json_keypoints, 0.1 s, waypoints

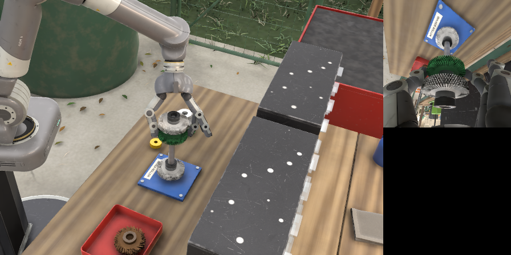R 554 -25 204, 5 -45 -89, 99 12 0, 82, tips 0 -57 176, 30 99 175, 0 49 178, -30 100 175. Camera 562 -985 1012, 4 77 -64, 100 1 7
{"arm": {"points": [547.2, 28.6, 310.9, 502.9, -31.6, 204.0, 604.4, -19.3, 203.9], "thumb": [0.0, -56.8, 175.7], "index": [30.3, 99.1, 175.0], "middle": [0.0, 48.8, 177.9], "ring": [-30.3, 100.0, 174.7]}}

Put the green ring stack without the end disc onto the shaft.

{"arm": {"points": [547.0, 28.4, 271.0, 509.8, -30.8, 163.9, 597.5, -20.1, 164.0], "thumb": [0.0, -26.8, 171.0], "index": [30.3, 98.9, 175.1], "middle": [0.0, 5.4, 165.9], "ring": [-30.3, 99.9, 174.7]}}
